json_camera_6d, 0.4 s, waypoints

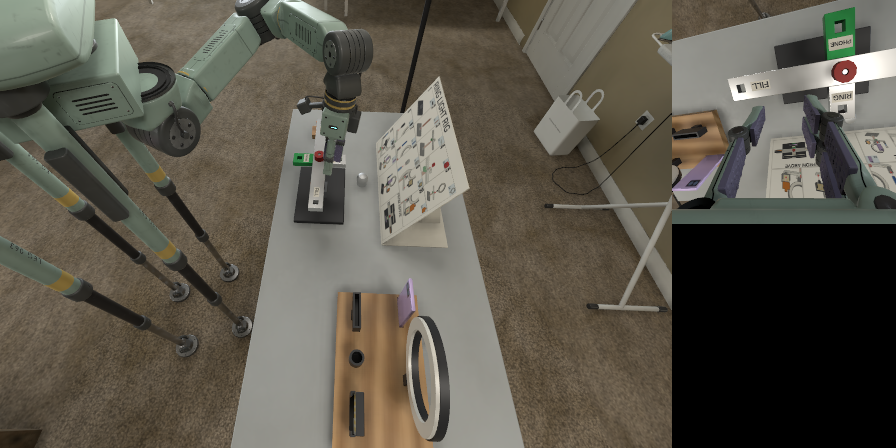R -13 -151 715, -14 60 78, 21 -76 62, 43. Base. Camera 1475, 2 -54 -84
{"arm": {"position": [-0.013, -0.151, 0.715], "rotation": [-0.969, -0.247, 0.023, 0.207, -0.757, 0.619], "gripper": 0.043}, "base": [0.000, 0.000, 0.000]}

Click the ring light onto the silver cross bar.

{"arm": {"position": [0.027, -0.069, 0.639], "rotation": [-0.946, -0.007, -0.325, -0.231, -0.689, 0.687], "gripper": 0.043}, "base": [0.000, 0.000, 0.000]}
